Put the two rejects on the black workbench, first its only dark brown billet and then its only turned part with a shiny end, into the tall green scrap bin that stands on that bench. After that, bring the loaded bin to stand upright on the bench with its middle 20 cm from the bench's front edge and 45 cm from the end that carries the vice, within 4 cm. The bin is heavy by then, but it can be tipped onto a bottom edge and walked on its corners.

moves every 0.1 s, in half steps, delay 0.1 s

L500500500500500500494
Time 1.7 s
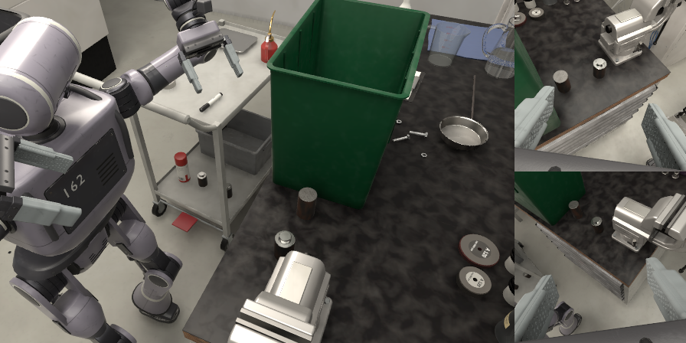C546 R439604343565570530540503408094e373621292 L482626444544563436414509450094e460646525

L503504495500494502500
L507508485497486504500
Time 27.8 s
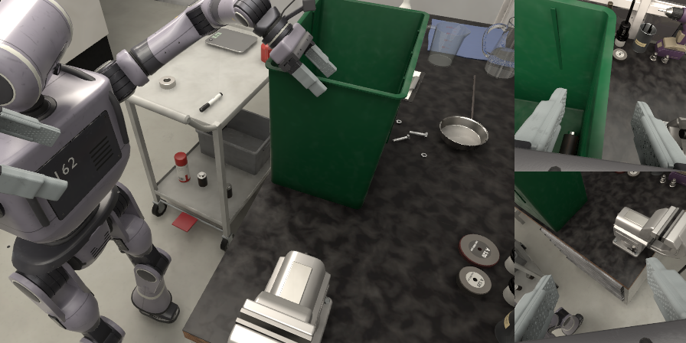C546 R439590343565570530540503408094e373608292 L541619432574560469461500408070e469615507

hold
hold
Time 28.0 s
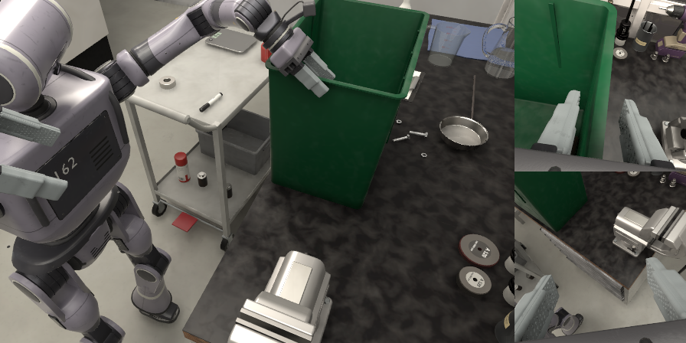C546 R439590343565570530540503408094e373608292 L541620431574560469461500408040e469616507

L500500500500500500460
hold
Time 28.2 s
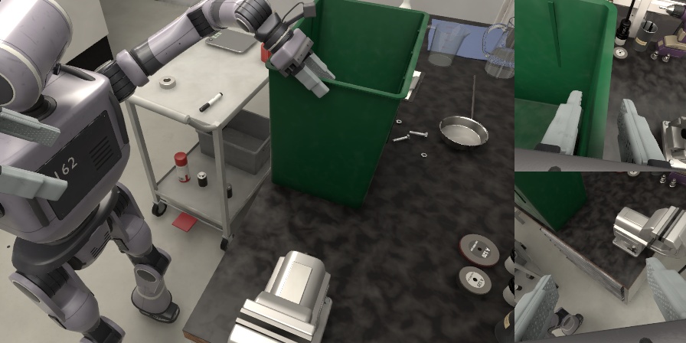C546 R439590343565570530540503408094e373608292 L541620431574560469461500408025e469616507

L498500498
hold
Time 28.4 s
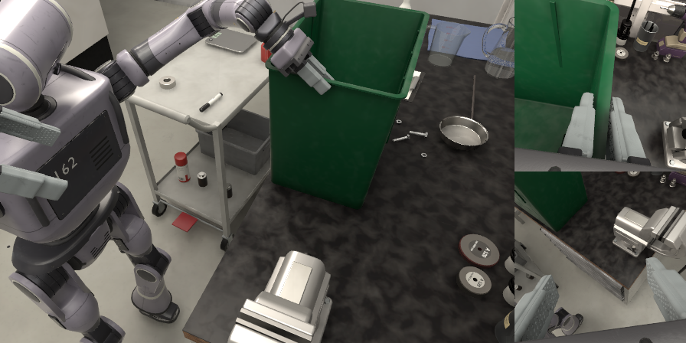C546 R439590343565570530540503408094e373608292 L541620432574560469462500408018e469615507

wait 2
L501492504498502500500
L505482513496502501500
L515468526491500504500
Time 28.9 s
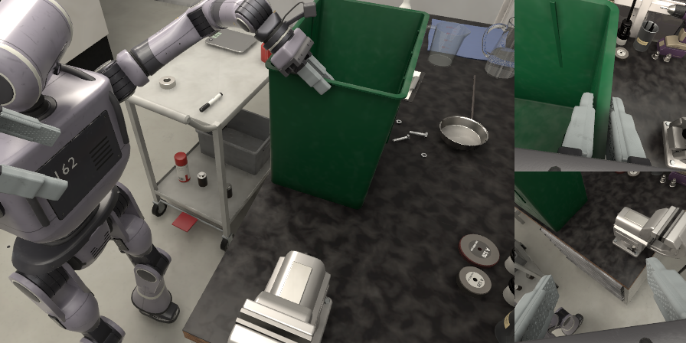C546 R439591343565570531540503408094e373608292 L541620432573561469461500408018e469616507

L530450533487498505500
L549442512487492503500
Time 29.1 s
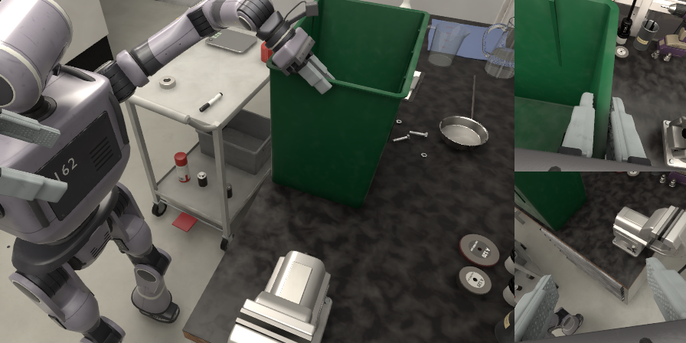C546 R440591342565570531540503408094e373608292 L543620433573562469462498407018e469616507

L561432482489482502500
L572436458492474500500
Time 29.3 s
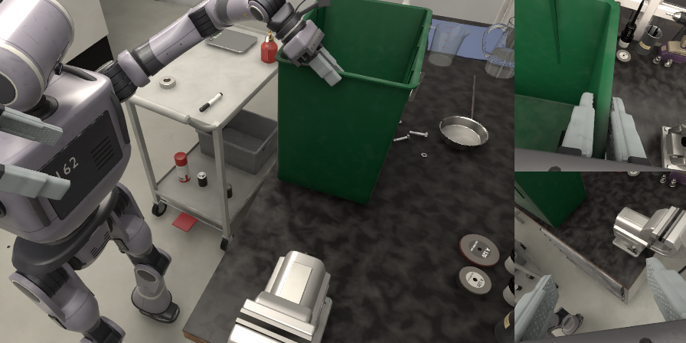C546 R440590344565570530540503408094e373608292 L551616435572563471468493406018e472613499

L574440450493472496500
L562454450493474492500
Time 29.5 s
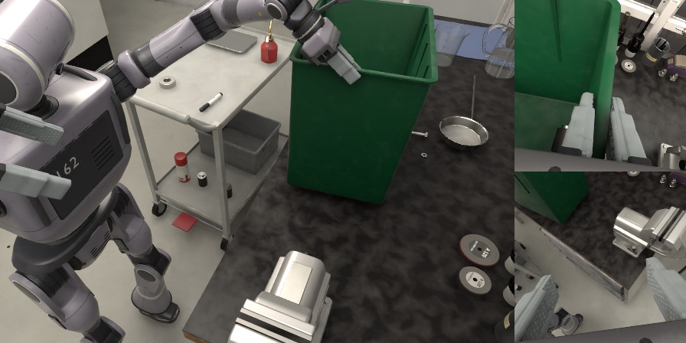C546 R440590343565570530540503408094e373608292 L559614432573564476476492403018e473611492

L544460456494478491500
L493460466496494491500
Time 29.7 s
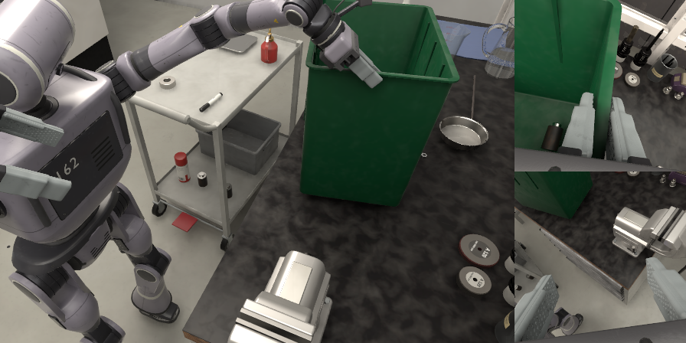C546 R440591343565570530540503408094e373607292 L569613426577563485489491401018e476610472

L439456477496512491500e489484551
L405454486495522493500e484484587
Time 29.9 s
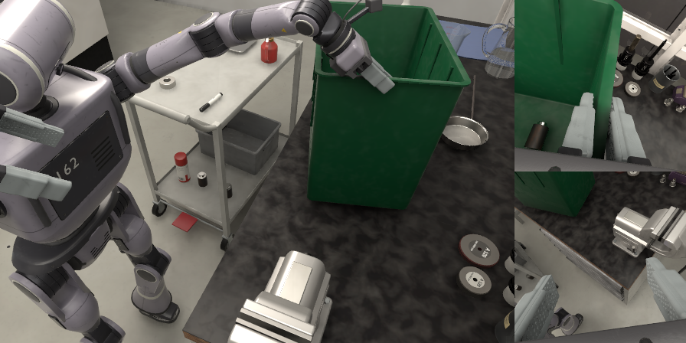C546 R441591343565570530540503408094e373608292 L569613423578561486489491401018e475609478

L396462488496524497500e481490580
L396472490498526500500e480496574
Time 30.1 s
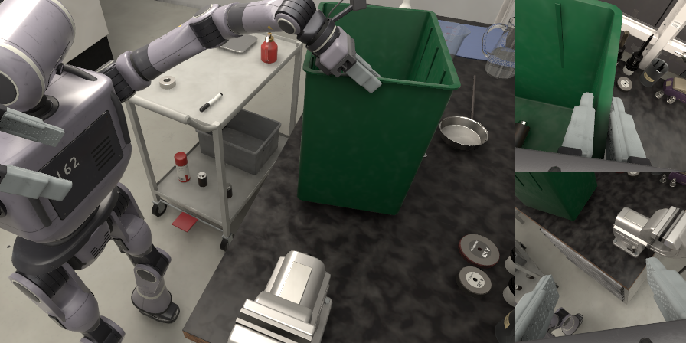C546 R440590343565570530540503408094e373607292 L558611422578559477479490403018e473609487

L395476494498528500500e477500573
L391474502498530500500e475504568
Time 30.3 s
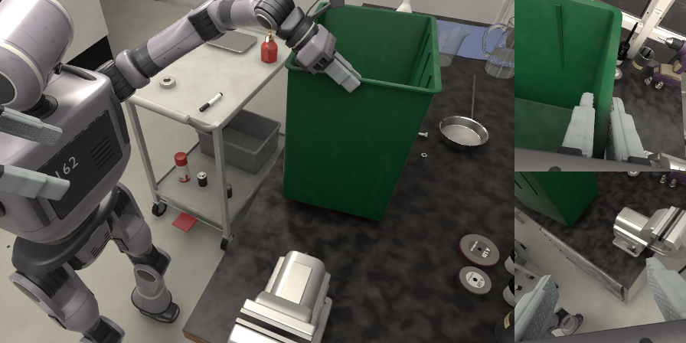C546 R440591343565570531540503408094e373607292 L548611421575559470470490405018e471610496

L386474507498530500500e474510566
L388474507498532500500e476512558
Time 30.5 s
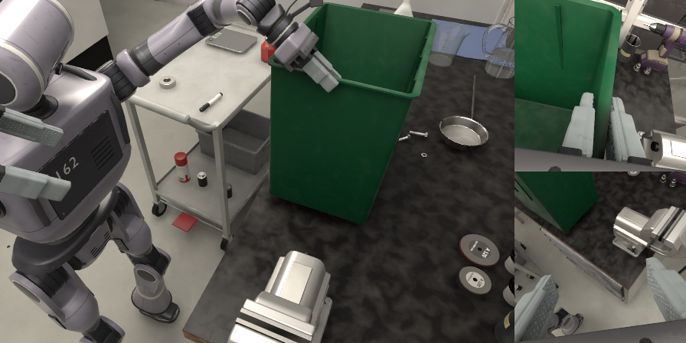C546 R440591343565570531540503408094e373608292 L540611422572559464462490408018e470610500

L394476510500532500500e474514556
L405476517500530500500e473512550
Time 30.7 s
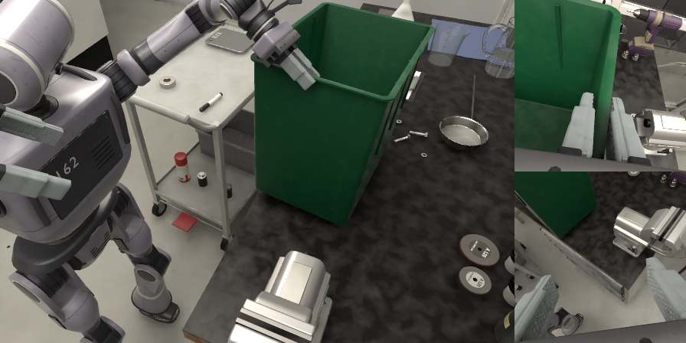C546 R440590343565570531540503408094e373608292 L526611423566559453449490414018e466614510

L414478519500526502500e476514544
L423480518500526502500e478514538
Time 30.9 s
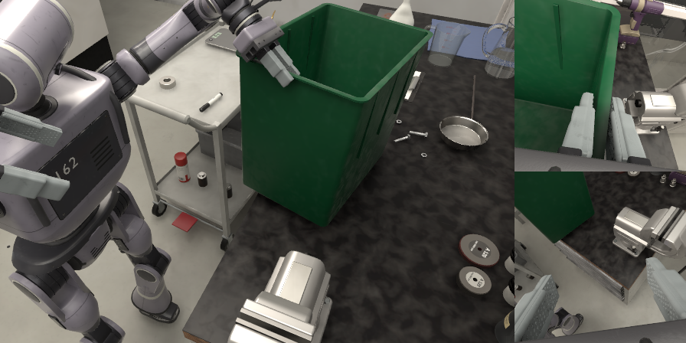C546 R440591343565570531540503408094e373608292 L519611425563559449443490419018e464615513

L429482518500524502500e481514531
L463480490500510502500e498496500
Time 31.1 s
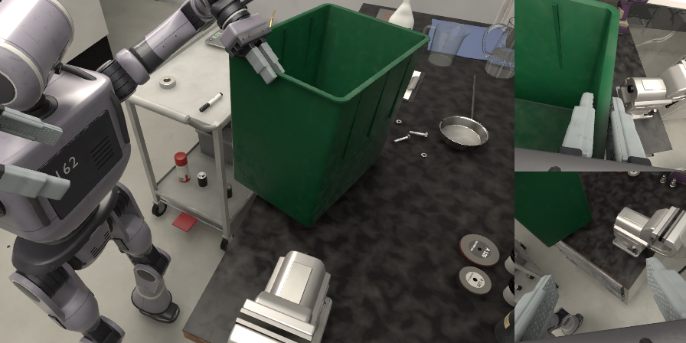C546 R440591343565570530540503408094e373608292 L509611428556560443434490425018e461618519

L504476454500494502500e516468461
L529476428500484502500e528456434
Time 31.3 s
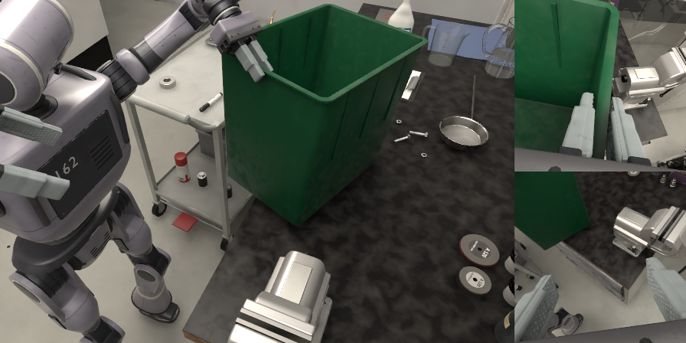C546 R440590344565570530540503408094e373608292 L507611428555560442433490427018e461617518

L536476424500480502500e528456424
L542476427498478500500e525458417
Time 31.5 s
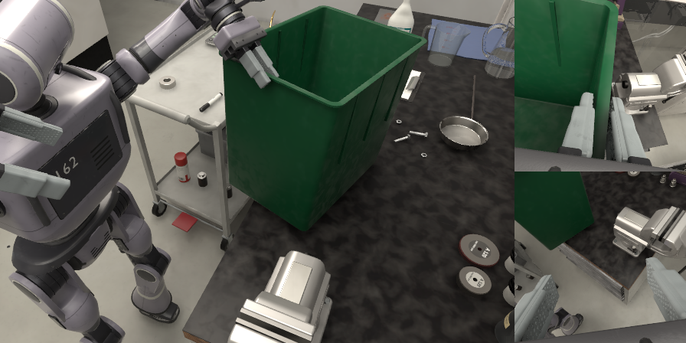C546 R440591343565570530540503408094e373607292 L512611418559562448440490421018e466610507

L546474428498476500500e520462412
L552476425496474499500e516466403
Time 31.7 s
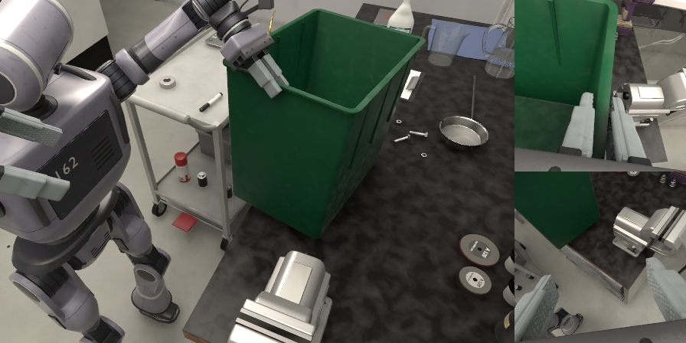C546 R440591343565570530540503408094e373607292 L516611413562562452445491417018e468608502

L556478426496474499500e511472400
L556484426498474498500e508478393
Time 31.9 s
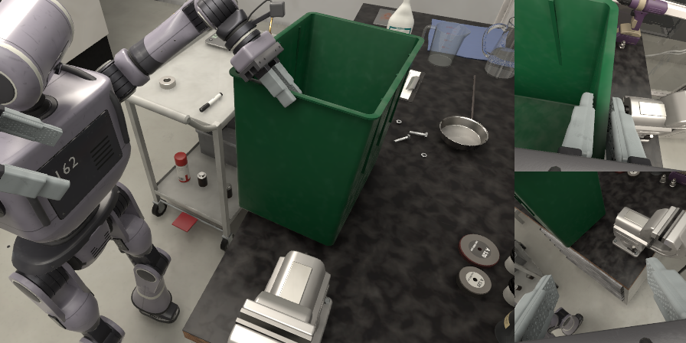C546 R440591343565570530540503408094e373608292 L524611403567563461457490410018e470603486

L554490426501476494500e503484386
L550496427501476494500e495494387
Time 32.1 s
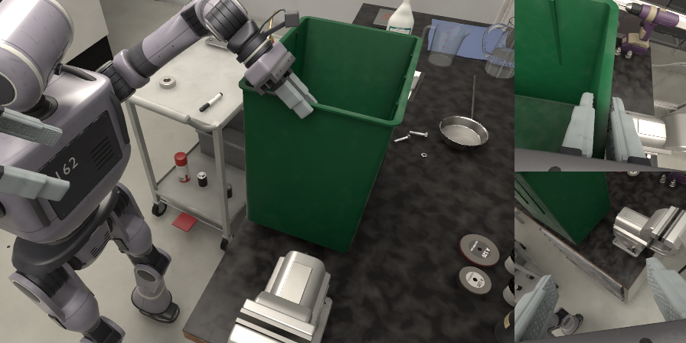C546 R440590343565570530540503408094e373607292 L529611397570563467464491407018e471603480

L547498430501478494500e490504383
L544500436501480494500e486514383
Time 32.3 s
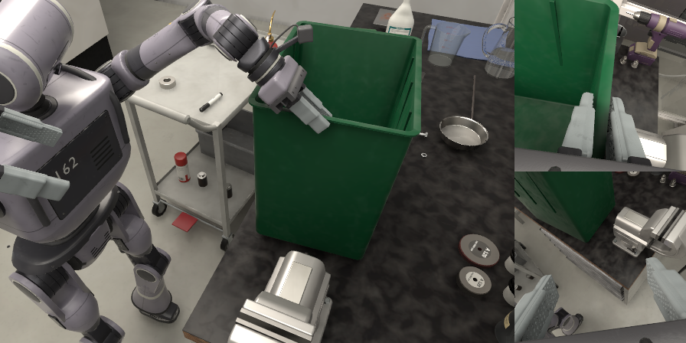C546 R440591343565570530540503408094e373608292 L537614387575562476475493403018e471603460

L541500443503482495500e476524381
L522502455503488495500e475522407
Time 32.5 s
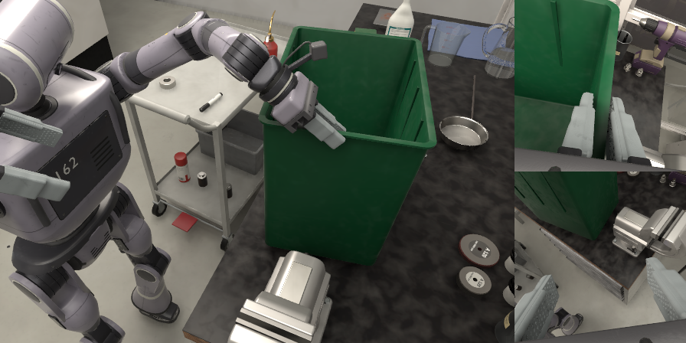C546 R440591343565570530540503408094e373607292 L542615382577562482481495402018e470604454

L499502467505496495500e481514445
L490498480e490506469
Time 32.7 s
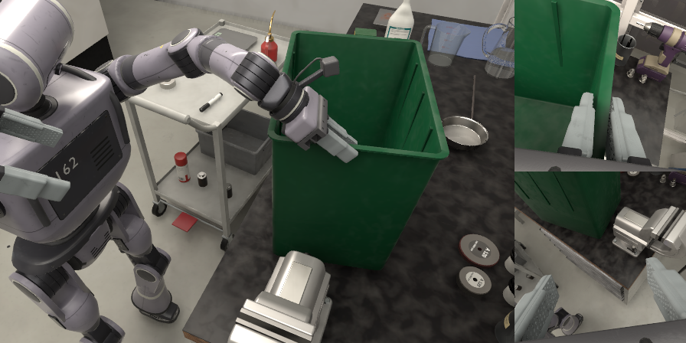C546 R440591343565570530540503408094e373608292 L545619375578561488486498401018e467608441

L489492485502500498500e488506479
L490494488e491504484
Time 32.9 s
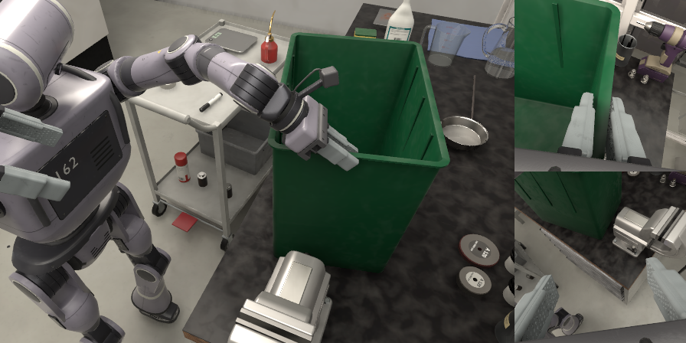C546 R440590343565570530540503408094e373607292 L545619374579560489486499401018e466609439

Le491498492
L492494490
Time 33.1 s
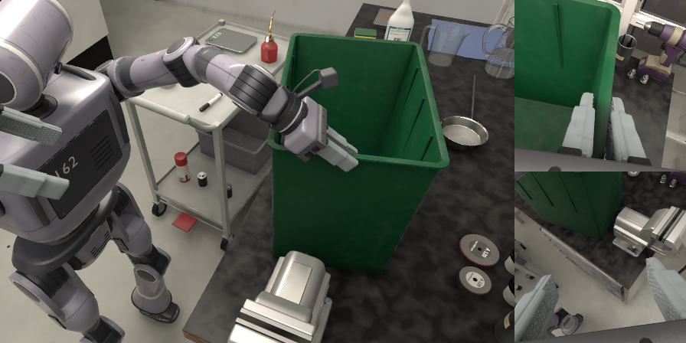C546 R440590343565570530540503408094e373607292 L545619374579560489486499401018e466609438

hold
hold
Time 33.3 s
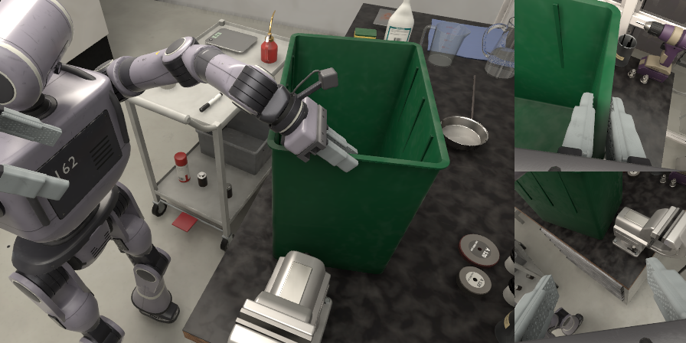C546 R440591343565570530540503408094e373608292 L545619374579560489487500401018e466609438

L495496497500500500540
L498508500500500500540
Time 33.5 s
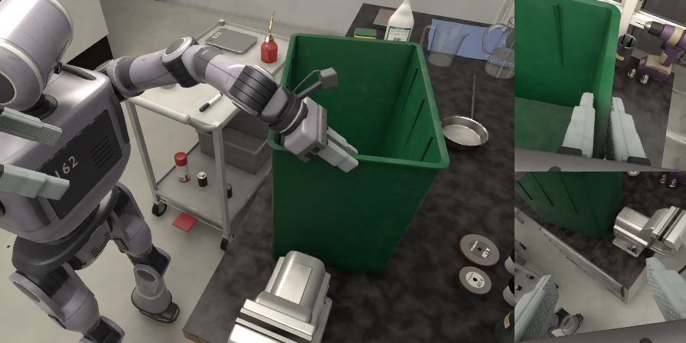C546 R440591343565570530540503408094e373608292 L545619374579560489487500401018e466609438

L498508502500500500540
L499508504500500500540
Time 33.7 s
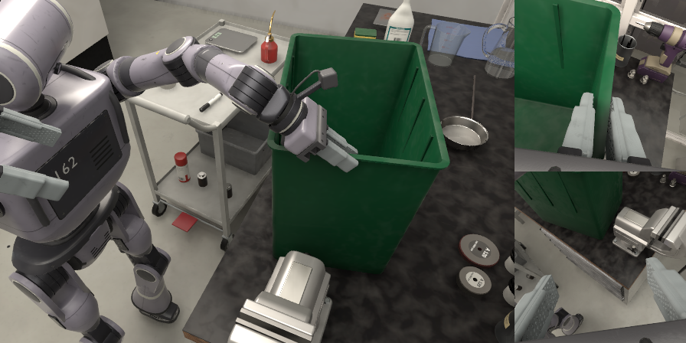C546 R439590343565570530540503408094e373607292 L545620373579560488486499401044e467609439

L503506505500498500513
L501502504
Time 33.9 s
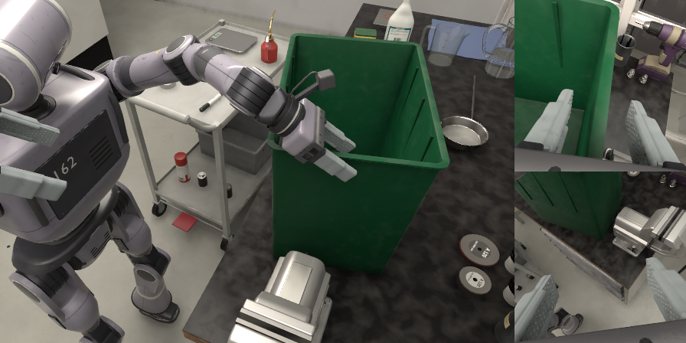C546 R439590343565570530540503408094e373607292 L544620374580559488486499401058e467609440

L493490503502500502500
L484470507
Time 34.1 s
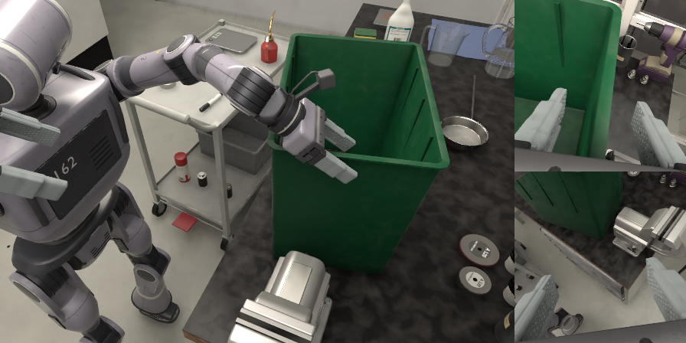C546 R439591343565570530540503408094e373608292 L544620374579560489487499401070e466608440

L470450516
L456440525
